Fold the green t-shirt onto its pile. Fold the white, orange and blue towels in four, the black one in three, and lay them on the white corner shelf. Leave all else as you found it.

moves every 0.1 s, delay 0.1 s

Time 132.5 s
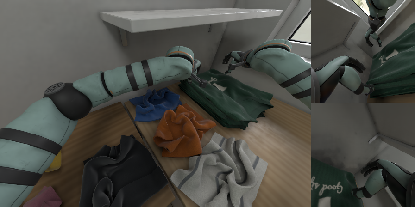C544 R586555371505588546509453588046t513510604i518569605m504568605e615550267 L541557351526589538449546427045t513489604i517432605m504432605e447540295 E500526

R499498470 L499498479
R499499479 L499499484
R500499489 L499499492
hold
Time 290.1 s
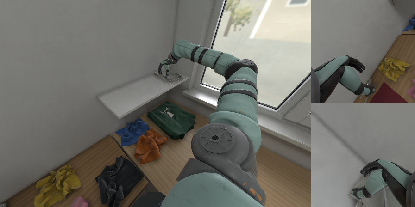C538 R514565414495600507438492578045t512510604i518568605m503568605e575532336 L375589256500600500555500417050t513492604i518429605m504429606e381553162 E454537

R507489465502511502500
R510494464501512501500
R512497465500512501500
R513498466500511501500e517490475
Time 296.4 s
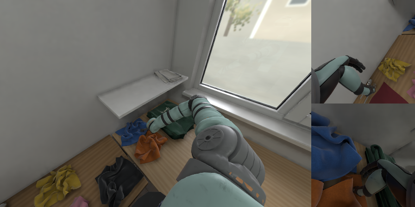C537 R495666381500600504499496600035t513515604i518563605m504563605e552575346 L375589256500600500555500417050t513492604i518429605m504429606e381553162 E454537

hold
hold
Rt500499500
hold
Rt500502500i500497500m500498500
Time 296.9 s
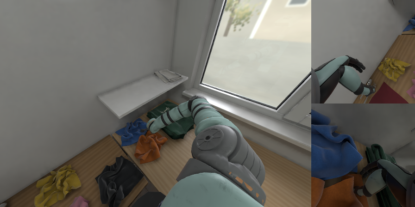C537 R495667381500600504499496600035t513516604i518563605m504563605e551576346 L375589256500600500555500417050t513492604i518429605m504429606e381553163 E454537

Rt500504500i500495500m500496500
Ri500495500m500496500
R501500499t500504500i500495500m500496500
Rt500504500i500495500m500496500
Rt500504500i500495500m500496500
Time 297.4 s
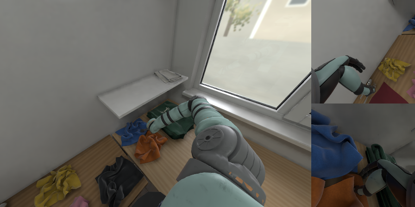C537 R495667381500600504499496600028t513518604i518558605m504559605e551576346 L375589256500600500555500417050t513492604i518429605m504429606e381553163 E454537

Rt500504500i500495500m500496500
Rt500504500i500495500m500496500
Rt500505500i500494500m500496500
Rt500505500i500494500m500496500
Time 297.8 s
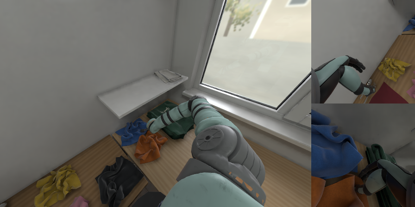C537 R495667381500600504499496600020t512520604i518552606m504554605e551576346 L375589256500600500555500417050t513492604i518429605m504429606e381553163 E454537

Rt500505500i500494500m500496500
Rt500505500i500494500m500495500
Rt501506500i500493499m500495500
Rt501506500i500493498m500495500
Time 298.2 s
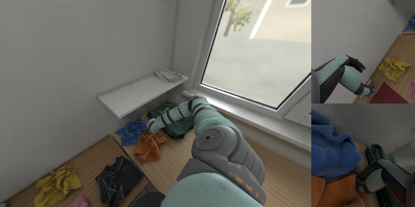C537 R495667381500600504499496600010t512524605i518546606m504549605e551576346 L375589256500600500555500417050t513492604i518429605m504429606e381553163 E454537

Rt501507500i500494498m500495500
Rt501502499m500495500
Rm500495500
Rm500494500
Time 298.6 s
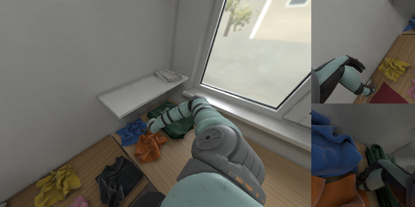C537 R495667381500600504499496600003t512526605i519541605m504543606e551576347 L375589256500600500555500417050t513492604i518429605m504429606e381553163 E454537

Rt501511498i499496499m500499499
Rt502518495i498493497m500498497
Rt503524492i498488494m500496496
hold
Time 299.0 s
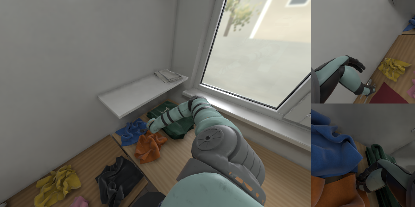C537 R495667381500600504499496600001t512527605i518540605m503541605e551576346 L375589256500600500555500417050t513492604i518429605m504429606e381553163 E454537

hold
R501501499
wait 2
R502500499
hold
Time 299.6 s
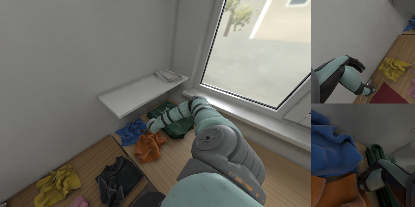C537 R495667381500600504499496600000t511529605i516542605m502541604e551576346 L375589256500600500555500417050t513492604i518429605m504429606e381553163 E454537

R501501499
hold
R501500498
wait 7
R502492497
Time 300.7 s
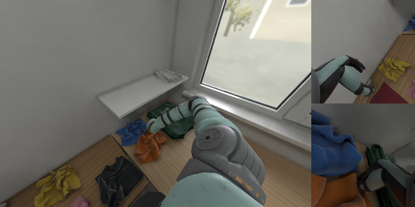C537 R494667380500600504499496600000t511529605i516542605m502541604e551576346 L375589256500600500555500417050t513492604i518429605m504429606e381553163 E454537

R502483494
R503473491
R504466488
R506465484
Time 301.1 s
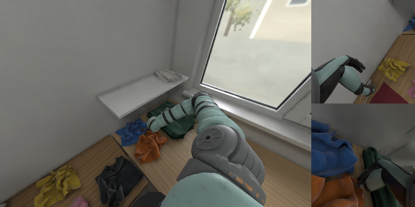C538 R495658377500600504499496600000t511529605i516542605m502540604e555572346 L375589256500600500555500417050t513492604i518429605m504429606e381553162 E454537

R508465480499499500500
R510468478499498500500
R511471478500498499500e513477498
R509477481
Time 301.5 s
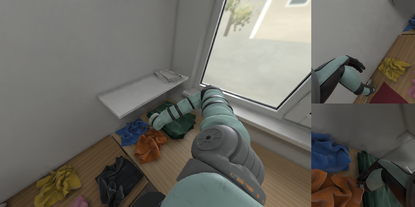C537 R499644369499600504497496600000t511529605i516542605m502540604e562562346 L375589256500600500555500417050t513492604i518429605m504429606e381553163 E454537

R507485485
R504492491499499500500
hold
R501498499500500500500
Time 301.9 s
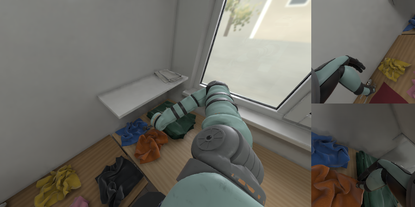C537 R501639364500600504495496600000t511529605i516542605m502540604e565556345 L375589256500600500555500417050t513492604i518429605m504429606e381553163 E454537

hold
hold
hold
R504492497500498500500
R509484494500495500500
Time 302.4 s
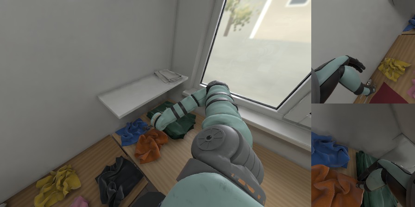C537 R501638363500600504495496600000t511529605i516542605m502540604e566556345 L375589256500600500555500417050t513492604i518429605m504429606e381553163 E454537

R514474492500492500500
R517467491500490500500
R517464492500490500500
R516463494500489500500
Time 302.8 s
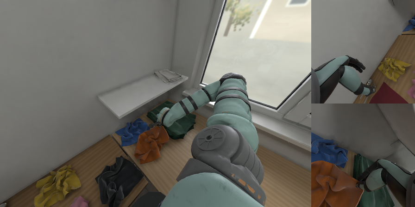C537 R507626360499600504482496598000t511529605i516542605m503540604e574546340 L375589256500600500555500417050t513492604i518429605m504429606e381553162 E454537

R513461497499488500500
R511461499499489500500
R510460500500489500500
R509461501500489500500
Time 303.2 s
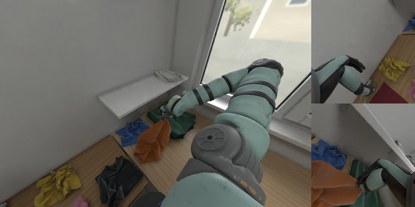C537 R513610359499600503466496594000t511529605i516542605m503540604e584530329 L374589256500600500555500417050t513492604i518429605m504429606e381553163 E454537

R507468502500491500500
R505477502500493500500
R502487501
hold
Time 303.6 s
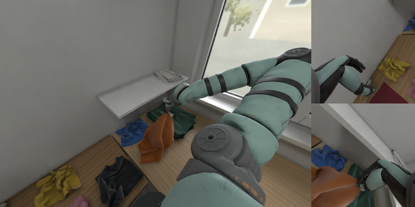C537 R515598360499600504454496589000t512529605i516543605m503537602e589521318 L374589256500600500555500417050t513492604i518429605m504429606e381553163 E454537

hold
hold
hold
hold
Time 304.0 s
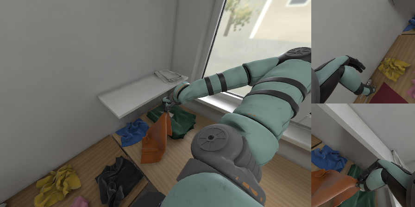C537 R515598360499600503454496589000t512529605i516543605m503537602e590521317 L374589256500600500555500417050t513492604i518429605m504429606e381553163 E454537

hold
R501499498
hold
hold
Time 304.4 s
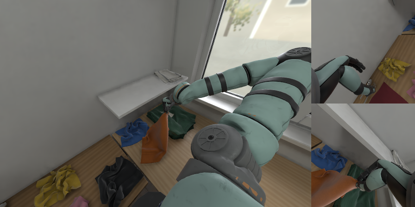C537 R515598360499600503454496589000t512529605i516543605m503537602e590521317 L374589256500600500555500417050t513492604i518429605m504429606e381553163 E454537

R501498499
hold
hold
B492505500
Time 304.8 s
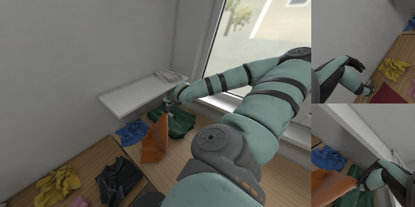C537 R515598360499600503454496589000t512529605i516543605m503537602e590521317 L374589256500600500555500417050t513492604i518429605m504429606e381553163 E454537

B478513500
B467519499
B463521499
B465520499
